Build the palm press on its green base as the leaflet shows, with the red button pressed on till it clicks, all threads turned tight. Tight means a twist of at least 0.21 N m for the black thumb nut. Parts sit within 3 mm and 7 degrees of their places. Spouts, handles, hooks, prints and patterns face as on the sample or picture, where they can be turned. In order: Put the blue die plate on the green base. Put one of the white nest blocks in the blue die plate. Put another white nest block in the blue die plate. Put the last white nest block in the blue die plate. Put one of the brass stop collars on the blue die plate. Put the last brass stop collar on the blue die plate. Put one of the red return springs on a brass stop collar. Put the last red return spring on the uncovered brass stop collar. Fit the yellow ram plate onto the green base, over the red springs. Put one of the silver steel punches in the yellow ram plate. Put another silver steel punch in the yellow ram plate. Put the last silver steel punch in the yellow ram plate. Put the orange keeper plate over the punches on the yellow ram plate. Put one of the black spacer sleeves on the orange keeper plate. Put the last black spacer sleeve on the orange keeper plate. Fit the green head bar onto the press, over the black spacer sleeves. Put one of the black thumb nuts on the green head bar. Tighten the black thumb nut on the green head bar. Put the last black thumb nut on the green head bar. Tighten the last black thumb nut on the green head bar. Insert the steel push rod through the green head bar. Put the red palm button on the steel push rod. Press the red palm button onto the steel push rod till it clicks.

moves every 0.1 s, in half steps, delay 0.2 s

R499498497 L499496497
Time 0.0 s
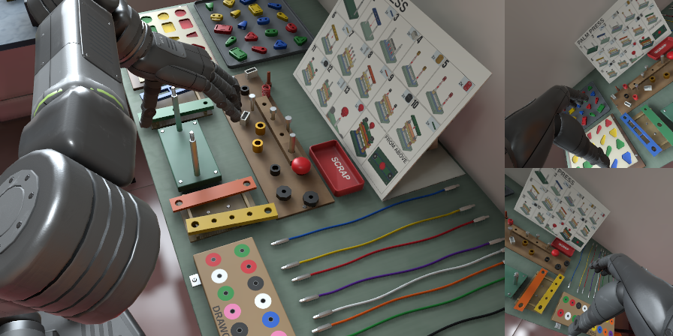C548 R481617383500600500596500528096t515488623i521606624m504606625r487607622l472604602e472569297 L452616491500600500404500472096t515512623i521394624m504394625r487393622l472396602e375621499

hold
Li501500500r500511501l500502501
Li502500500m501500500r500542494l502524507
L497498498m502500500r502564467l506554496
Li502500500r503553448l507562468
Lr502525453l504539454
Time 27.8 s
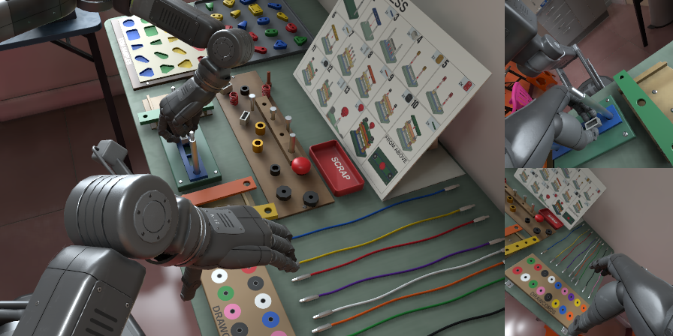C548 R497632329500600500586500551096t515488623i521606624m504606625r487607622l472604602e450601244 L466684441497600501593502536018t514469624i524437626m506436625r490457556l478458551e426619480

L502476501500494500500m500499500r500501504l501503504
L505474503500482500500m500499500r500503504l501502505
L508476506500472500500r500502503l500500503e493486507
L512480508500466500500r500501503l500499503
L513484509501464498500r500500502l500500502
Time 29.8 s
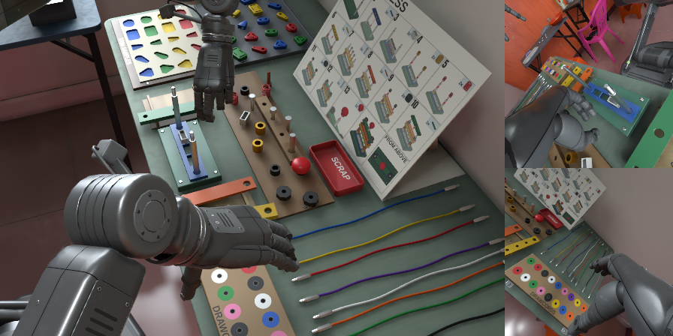C548 R497632329500600500586500551096t515488623i521606624m504606625r487607622l472604602e450601244 L480675449499600499504501600019t515470624i524436626m506436625r490460566l479461560e412615490

L515498510500464500500e484498509
L516500509501464498500e482498509
L516500509501464498500e483496507
L516500509501462498500e483496507
L516500509498462499500e485494507
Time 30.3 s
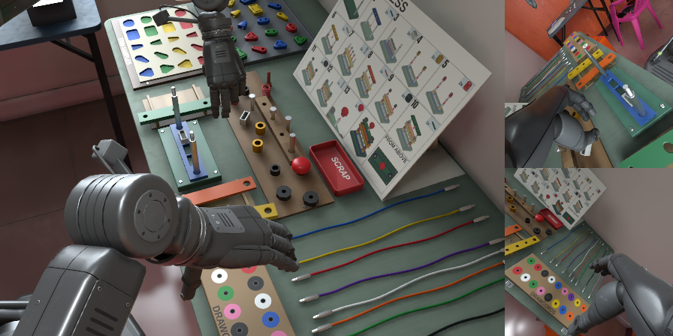C548 R497632329500600500586500551096t515488623i521606624m504606625r487607622l472604602e450601244 L485675452499600499470501595019t515470624i524436626m506436625r490460566l479461560e407614492

L514502507500464500500
L513500509501464498500
L516500509501464498500
L516502509500464500500
L514504507500464500500
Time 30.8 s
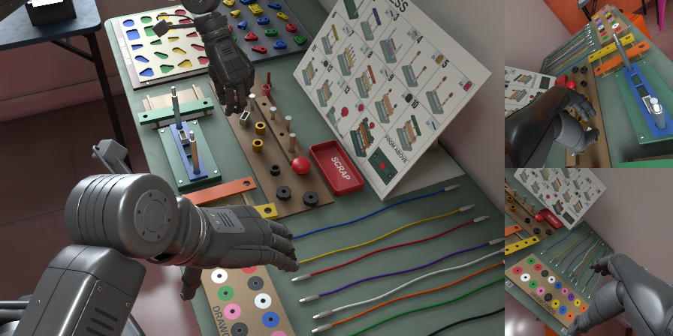C548 R497632329500600500586500551096t515488623i521606624m504606625r487607622l472604602e450601244 L490676454500600499439501579019t515470624i524436626m506436625r490460566l479461560e404613494

L513504509501462498500
L513504509501462498500
L514506507500464500500e508480496
L516508509500466500500e512478494
L516510509500466500500e508486496
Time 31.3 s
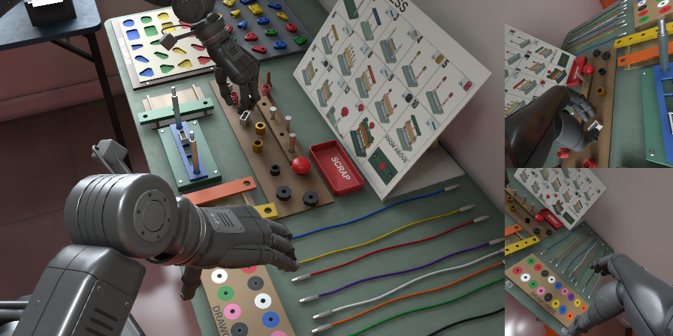C548 R497632330500600500586500551096t515488623i521606624m504606625r487607622l472604602e450601244 L494678457500600500416500554019t515470624i524436626m506436625r490460566l479461560e403609494

L511516505500474500500
L508514503500486500500
L503508502500494500500
hold
hold
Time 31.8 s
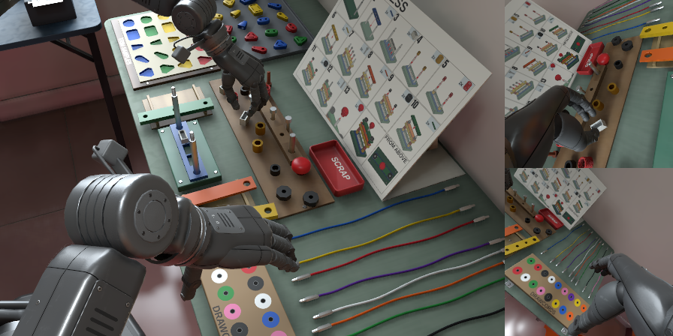C548 R497632329500600500586500551096t515488623i521606624m504606625r487607622l472604602e450601244 L497681458500600499407500536019t515470624i524436626m506436625r490460566l479461560e406608493

hold
hold
L499508502
L499518502503500499500
L500522500
L498520499
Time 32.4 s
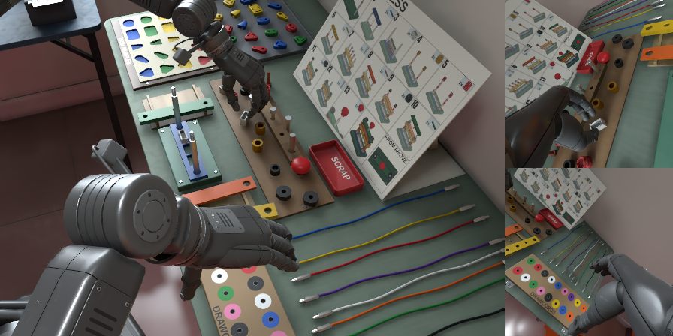C548 R497632329500600500586500551096t515488623i521606624m504606625r487607622l472604602e450601244 L497683458500600500407500536019t515470624i524436626m506436625r490460566l479461560e406609493

L497512501
hold
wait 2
Lt500495500i500506500m500504500
hold
Li500506500m500504500
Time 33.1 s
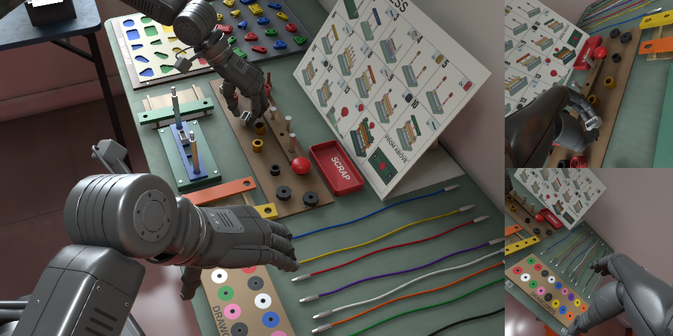C548 R497632329500600500586500551096t515488623i521606624m504606625r487607622l472604602e450601244 L497686458500600501407500536019t515470624i524436626m506436625r490460566l479461560e407610492

Li500506500m500505500
Li500502500m500501500
Lt501493498i499504498m500502499r500500499l500500499
Lt501486496i498505498m500503498r500500497l500500497
Lt502484495i498507497m500505497l501500497
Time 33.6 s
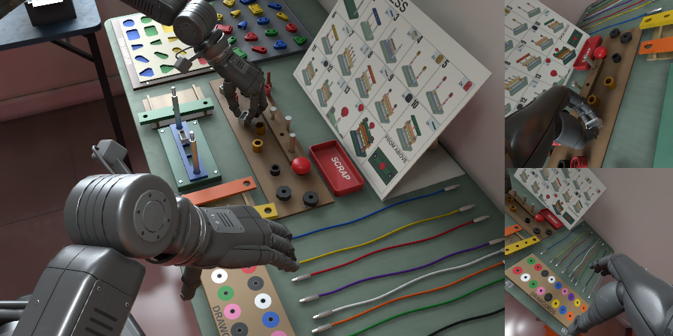C548 R497632329500600500586500551096t515488623i521606624m504606625r487607622l472604602e450601244 L497686458500600501407500536011t515468625i524442626m506440626r490460566l479461560e407610492

L496492495m500506497r500500497
L492480490500496500500i499509497m499507497r500500497l501499497
L482470480500488500500
L471468465500478500500r500500497
L460472453500470500500r500500497l500500498
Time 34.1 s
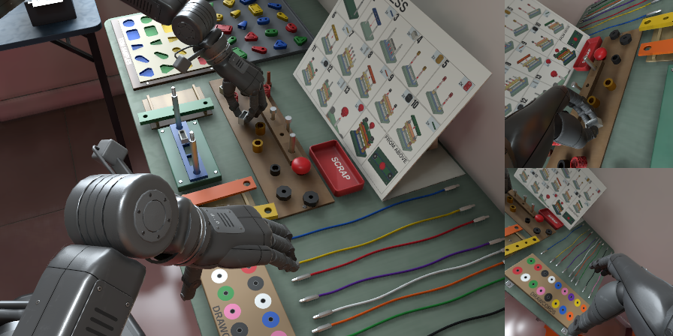C548 R497632330500600500586500551096t515488623i521606624m504606625r487607622l472604602e450601244 L496684457500600501406500534009t515465624i524442626m506440625r490460561l479460556e405608493

L454476446499464502500e492482502
L454482444499462502500r500499498l500500498
L457486443500462500500
L455490442500462500500
L453492441498462499500m500506498r499499499l500499499
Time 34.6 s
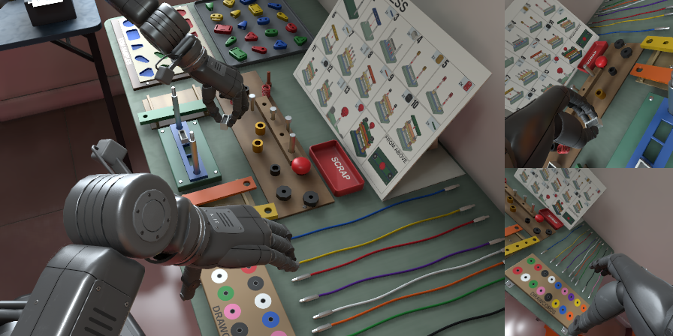C548 R497632329500600500586500551096t515488623i521606624m504606625r487607622l472604602e450601244 L485678444499600501400499505009t515466624i524442626m506441625r490460558l479460553e404605493

L454498444498462499500
L456502448500464500500e552502475
Re498498499 L465510456500472500500r500499499l500499499
L474516470500484500500
L483516483499492502500
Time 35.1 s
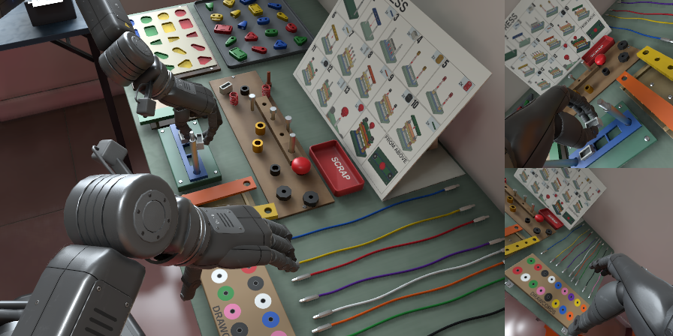C548 R497632329500600500586500551096t515488623i521606624m504606625r487607622l472604602e450601244 L474678429501600500404501471009t515466624i524442626m506440625r490459557l478459552e414607488

hold
hold
hold
hold
hold
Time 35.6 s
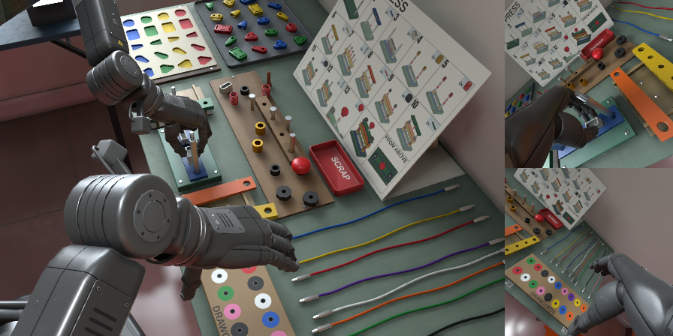C548 R497632329500600500586500551096t515488623i521606624m504606625r487607622l472604602e450600244 L471681426500600500406500466009t515466624i524442626m506440625r490458556l478458551e417608487

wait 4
L499500502
hold
hold
hold
L498498499500496500500
L500500500502494501500
L500500500502494501500
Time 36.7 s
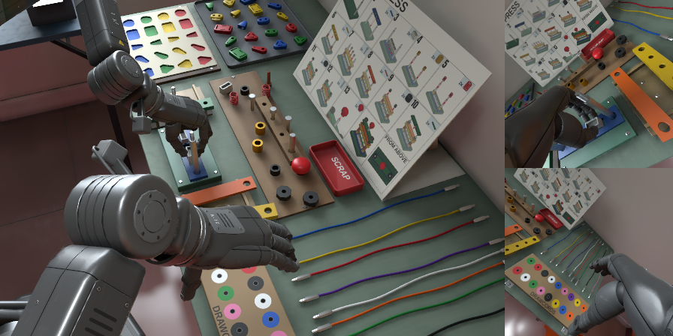C548 R497632329500600500586500551096t515488623i521606624m504606625r487607622l472604602e450600244 L471681426500600500406500466009t515466624i524442626m506440625r490458556l478458551e417609487

L500500500500494500500
L500500500500496500500
L499500502500498500500
L497504501
L497508501
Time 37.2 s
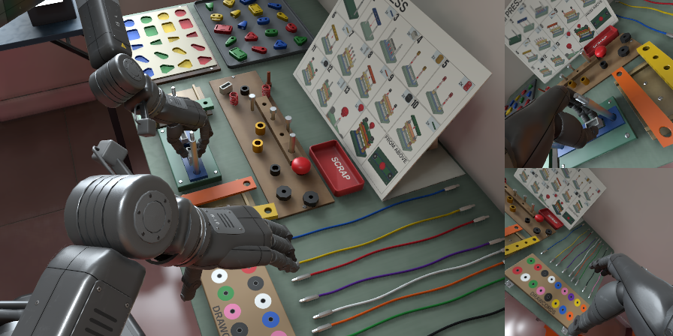C548 R497632329500600500586500551096t515488623i521606624m504606625r487607622l472604602e450600244 L472681426499600501408499461009t515466624i524442626m506440625r490458556l478458551e418609486

L499510502
L499510502
hold
hold
L497498501
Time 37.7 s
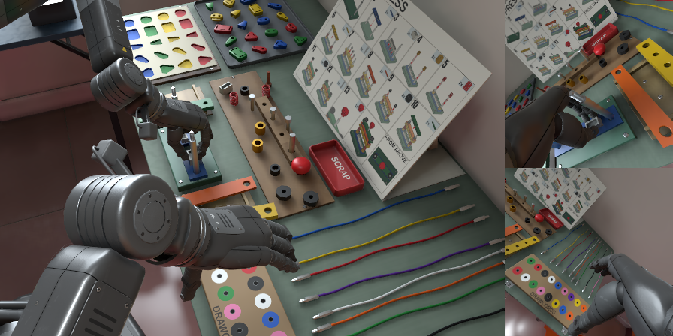C548 R497632329500600500586500551096t515488623i521606624m504606625r487607622l472604602e450600244 L472684426499600501408499461009t515466624i524442626m506441625r490458556l478458551e419611485

hold
Lt502489497i498507498m500505498r500499500
Lt501496499i499502499m500502499
Lt500501500i500499500m500499500r500501500
Lt500501500m500498500r500501500
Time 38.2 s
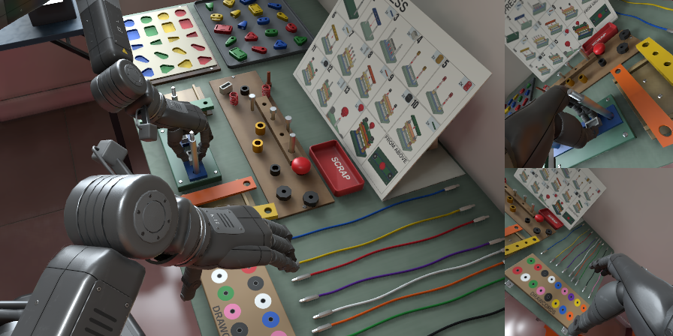C548 R497632329500600500586500551096t515488623i521606624m504606625r487607622l472604602e450600244 L472684426499600501408499461010t515466624i524442626m506441625r490457556l478458551e419611485

Lt500502500i500498500m500498500
Lt500502500i500497500m500497500
Lt500504500i500496500m500496500
Lt500502500i500495500m500498500r500501502l500501501
hold
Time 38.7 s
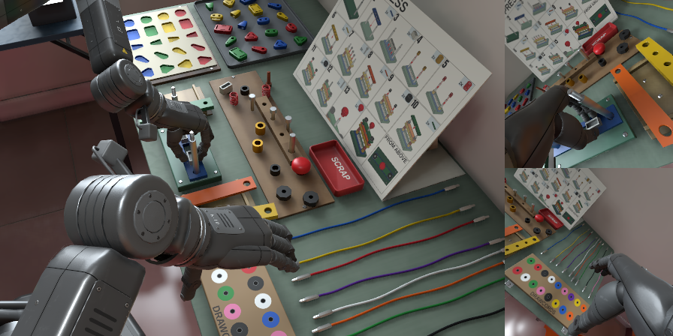C548 R497632329500600500586500551096t515488623i521606624m504606625r487607622l472604602e450600244 L472684426499600501408499461017t515469625i524438626m506437625r490458556l478458551e419611486

Lr500500503l500500502
L500496500r500500504l500501503
L500482500i500501500r500501504
L499464502r500502504l501502505
L498446503500496500500r500501503l501501504
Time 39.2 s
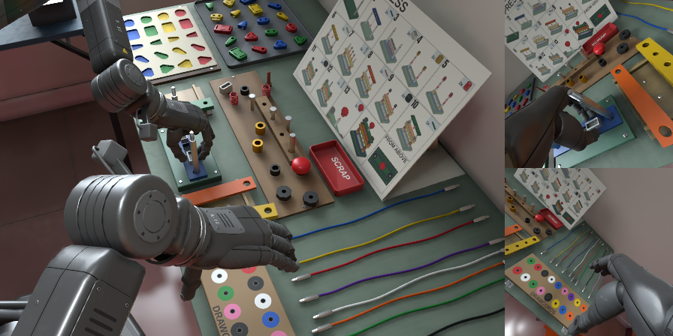C548 R497632329500600500586500551096t515488623i521606624m504606625r487607622l472604602e450600244 L472683426499600501408499461020t515471625i524435626m506436625r490459561l478460554e419610486

L499436509500490500500l501501504e493462500
L504444519500478500500r500500502
L507458529500468500500r500500502
L508472535500464500500
L507478539500462500500r500499501
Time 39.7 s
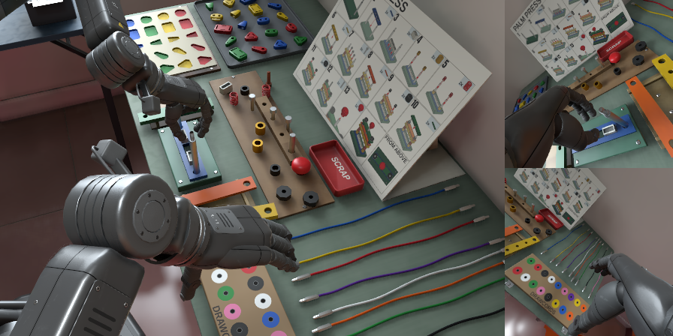C548 R497632329500600500586500551096t515488623i521606624m504606625r487607622l472604602e450600244 L473669430499600500415500447020t515471625i524436626m506436625r490461565l479461559e417603486

L508484542500460500500
L508488542500460500500e504494498
L508492542500462500500e506494495
L509492543501462498500e506498495
L509494543501462498500e506502495
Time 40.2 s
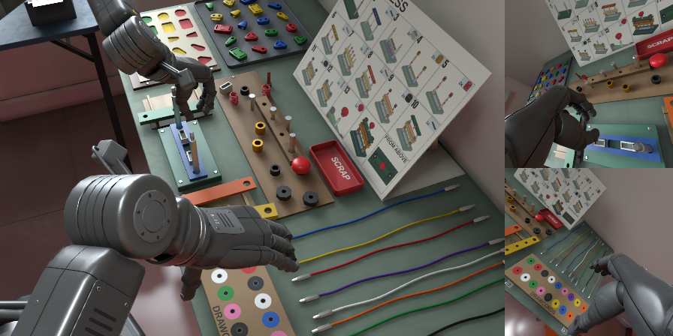C548 R497632329500600500586500551096t515488623i521606624m504606625r487607622l472604602e450601244 L475666441499600499439499421020t515471625i524436626m506436625r490460566l479461559e417601486

L508498542500462500500e506502495
L508502542500462500500
L508502542500462500500
L508504542502462501500
L509502543500462500500
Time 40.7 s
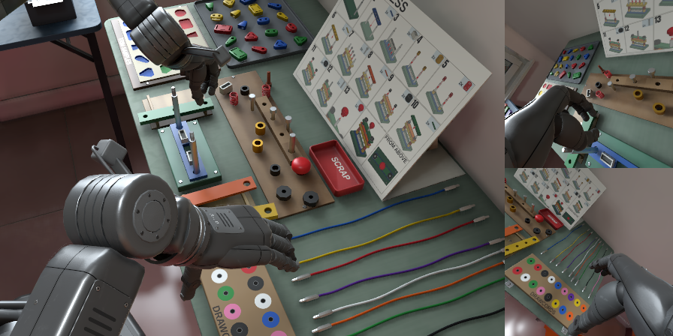C548 R497632329500600500586500551096t515488623i521606624m504606625r487607622l472604602e450600244 L478665452500600499471499404019t515471625i524436626m506436625r490460566l479461559e418602485

L509504540501462498500
L508506542501460498500e510494492
L509508540500462500500e512484489
L509506540500462500500e512492489
L509508540500462500500e514506490
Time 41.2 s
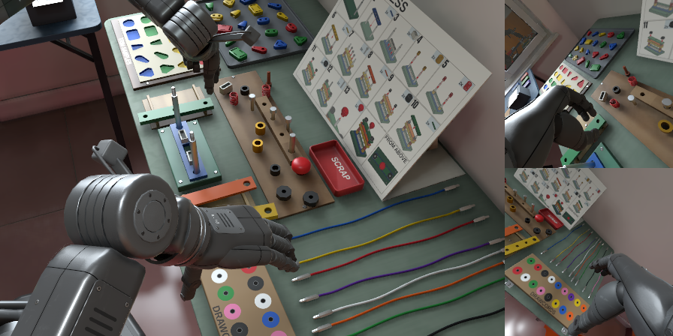C548 R497632329500600500586500551096t515488623i521606624m504606625r487607622l472604602e450600244 L481667463500600500508500400019t515471625i524436626m506436625r490460566l479461559e421602483

L507512539500462500500e513512492
L506514541502460501500e514510490
L506514541503462499500e517498485
L507516539501462498500e517500485
L508516537501462498500
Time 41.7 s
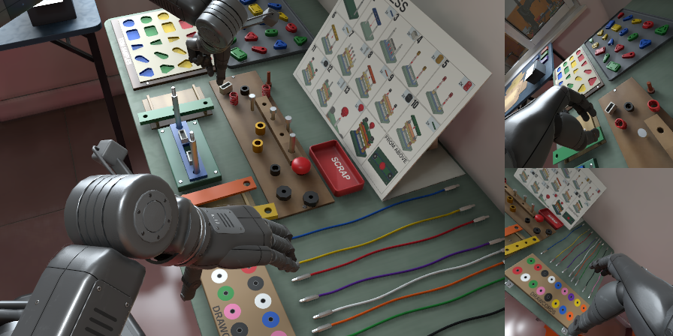C548 R497632329500600500586500551096t515488623i521606624m504606625r487607622l472604602e450600244 L483671474499600500543500410019t515471625i524436626m506436625r490460566l479461559e425603480

L508524537500464500500
L507530536500468500500
L505534525500478500500
L503532514
L498520506501498498500
